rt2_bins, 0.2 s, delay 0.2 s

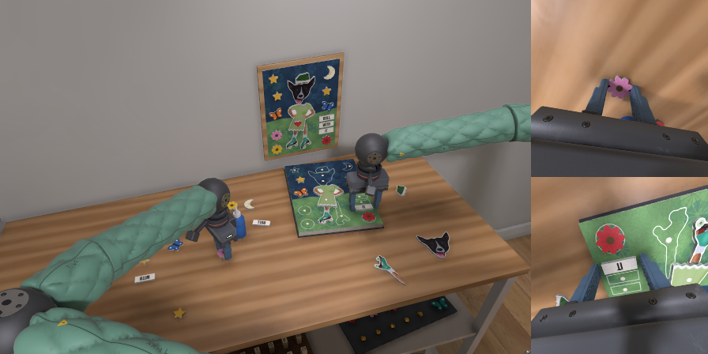R 733 -61 30, 0 0 -100, 20 98 0, 63. L 723 380 13, 0 0 -100, 95 32 0, 35. Base. Camera 5 417 835, 76 -19 -63, -29 -96 -7

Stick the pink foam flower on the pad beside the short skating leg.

0 118 130 138 128 128 133 109 115 118 146 128 128 126 185 128 128 128
